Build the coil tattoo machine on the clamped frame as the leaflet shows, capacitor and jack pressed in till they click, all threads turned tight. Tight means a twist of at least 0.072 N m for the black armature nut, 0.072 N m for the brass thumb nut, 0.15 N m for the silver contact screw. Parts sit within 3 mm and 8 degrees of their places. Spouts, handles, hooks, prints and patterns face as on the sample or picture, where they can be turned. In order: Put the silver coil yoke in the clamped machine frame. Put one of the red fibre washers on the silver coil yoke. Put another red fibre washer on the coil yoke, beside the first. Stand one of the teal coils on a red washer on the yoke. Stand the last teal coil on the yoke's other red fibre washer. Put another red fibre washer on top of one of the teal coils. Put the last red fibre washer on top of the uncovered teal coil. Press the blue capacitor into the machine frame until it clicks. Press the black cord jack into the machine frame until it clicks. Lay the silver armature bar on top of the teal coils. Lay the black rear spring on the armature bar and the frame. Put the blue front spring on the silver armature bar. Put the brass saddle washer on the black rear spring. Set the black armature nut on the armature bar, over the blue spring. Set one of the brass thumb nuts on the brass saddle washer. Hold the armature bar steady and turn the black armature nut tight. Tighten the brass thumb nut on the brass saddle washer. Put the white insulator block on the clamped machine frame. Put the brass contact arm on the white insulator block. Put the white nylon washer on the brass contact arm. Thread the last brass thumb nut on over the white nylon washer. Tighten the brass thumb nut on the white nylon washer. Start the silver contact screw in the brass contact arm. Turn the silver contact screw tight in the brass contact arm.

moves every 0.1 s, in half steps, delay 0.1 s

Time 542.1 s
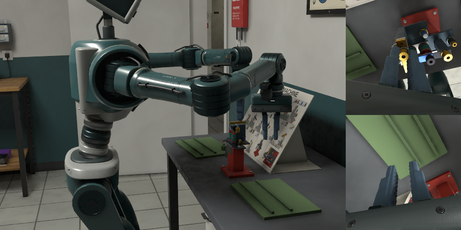C512 R570586557501600500401501514018e521544501 L557587621500600500471500404015e517538685

hold
L500496500
L500476500
L499456506500496500500
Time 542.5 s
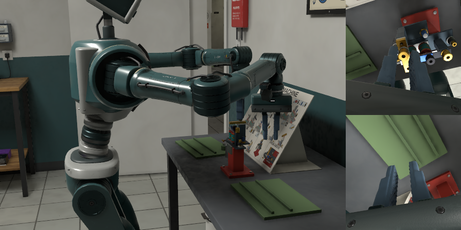C512 R570586557501600500401501514018e521544501 L557586621500600500471500404018e517538685

L495458526500474500500
L492472547500450500500
L490492561500432500500
L490508561500428500500
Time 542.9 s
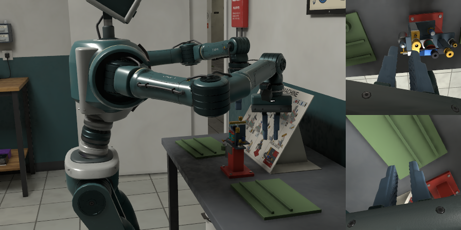C512 R570586557501600500401501514018e521544501 L556579628501600500495500400018e515534689

L489530563500426500500
L489548567500426500500
L488564571500426502500
L486572571498426502500
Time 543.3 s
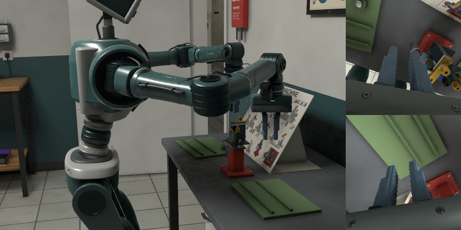C512 R570586557501600500401501514018e521544501 L553586642501600500547500412018e510538701

L486576571500426500500
L489576569500426500500
L489576567500426500500
L489574563500428500500
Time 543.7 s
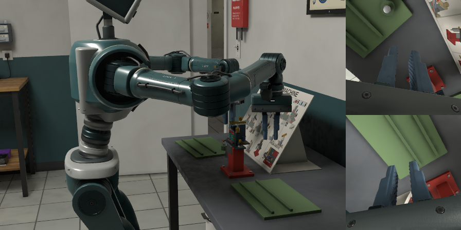C512 R570586557501600500401501514018e521544501 L550604659501600500589499455018e500547715

L491566555500438500500
L494556548500450500500
L496544530500468500500
L498534512500484500500
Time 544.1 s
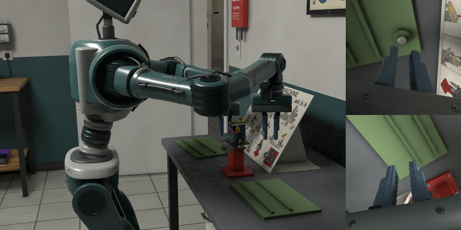C512 R570586557501600500401501514018e521544501 L548616669501600500600499491018e494553720

L499518504
hold
hold
hold
L500500498500476500505
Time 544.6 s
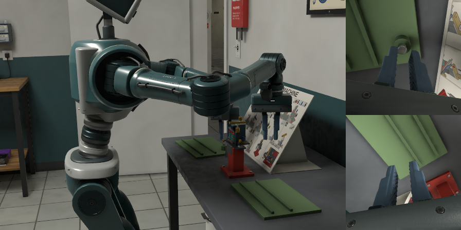C512 R570586557501600500401501514018e521544501 L548619669501600500600499493018e493554720

L498502498500452500500
L498504498500438502500
L498506500500432502500
L500508498500430500500
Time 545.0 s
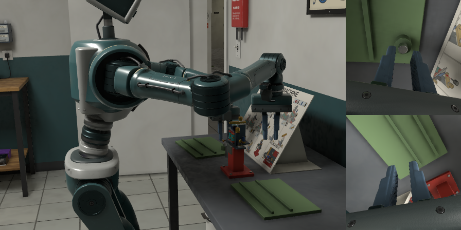C512 R570586557501600500401501514018e521544501 L548619669500600501598499521023e493555720

L498514498500436500500
L498520500500460500500
L500524500500484500500
L500518500
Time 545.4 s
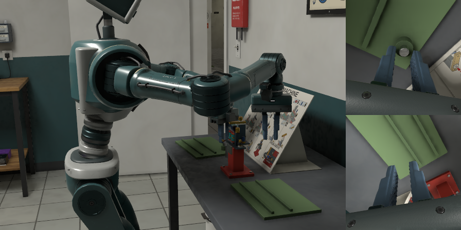C512 R570586557501600500401501514018e521544501 L548622669500600501580499560023e493558719

hold
hold
hold
L500500500500500500487
hold
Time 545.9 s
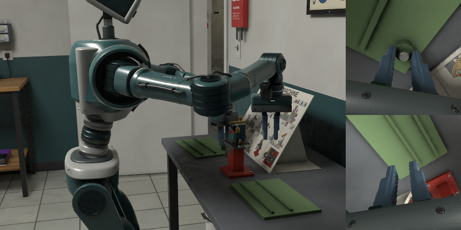C512 R570586557501600500401501514018e521544501 L548624669500600501579499561023e493559719

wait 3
L500500500500500500497
hold
hold
L500474500
L500446498500498500500
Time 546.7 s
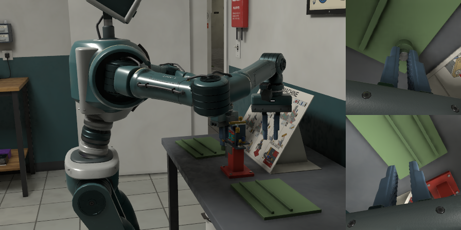C512 R570586557501600500401501514018e521544501 L548624669500600501579499561013e493559719

L500426484500478500500
L501424466500456500500
L499436449500438500500
L500450441500428502500
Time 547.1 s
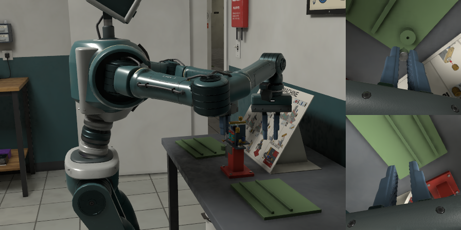C512 R570586557501600500401501514018e521544501 L548611665501600500569499573013e495554719

L500458437500422502500
L500460437500422500500
L500462437500420500500
L500460437500420500500
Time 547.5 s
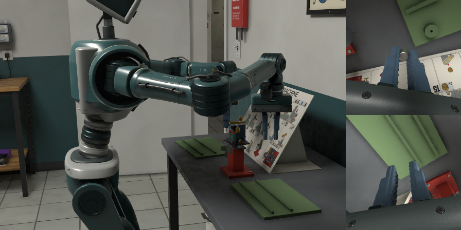C512 R570586557501600500401501514018e521544501 L548601652500600500521499598013e502552711

L500460437500420500500
L500460439500422500500
L500460439500420502500e531470452
L500460439500420500500e528456453
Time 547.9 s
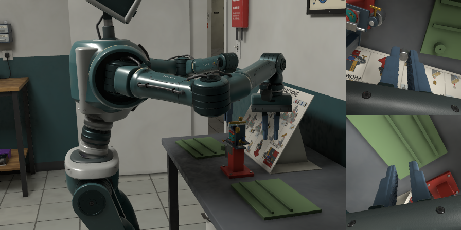C512 R570586557501600500401501514018e521544501 L548592639500600501464500593013e509550702

L500460439500422500500e524460455
L500462439500424500500e523470449
L500466443500430500500e521460452
L500474452500442500500e514458459
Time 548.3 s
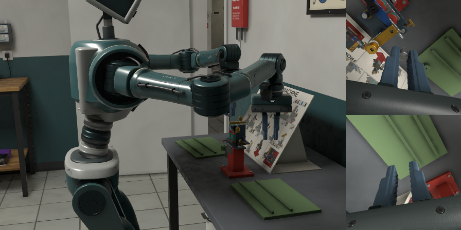C512 R570586557501600500401501514018e521544501 L548583624500600501416500554013e515539689

L500492470500460500500
L500510486500478500500
L501510496
L500504500498498500500
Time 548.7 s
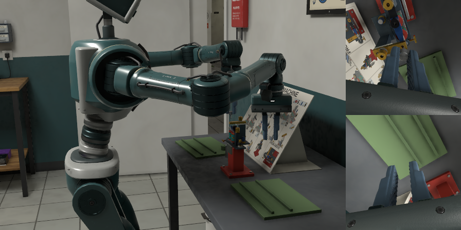C512 R570586557501600500401501514018e521544501 L548582619500600501405500531013e516537686

hold
hold
L502502502502500500500
L503504506506500501500
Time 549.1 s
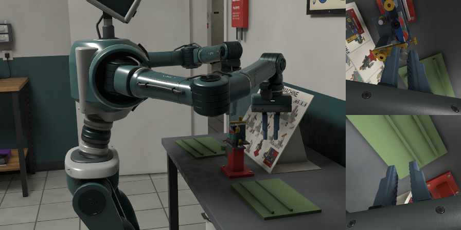C512 R570586557501600500401501514018e521544501 L548582619500600501405500531013e516537686

L501506504
L502508502
L500510500
L500512500
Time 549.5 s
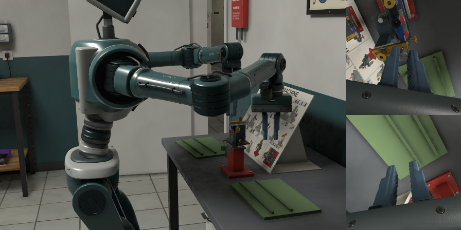C512 R570586557501600500401501514018e521544501 L549584620500600503405499531013e516537685

L500514500
L500516500
L500512500
L500506500
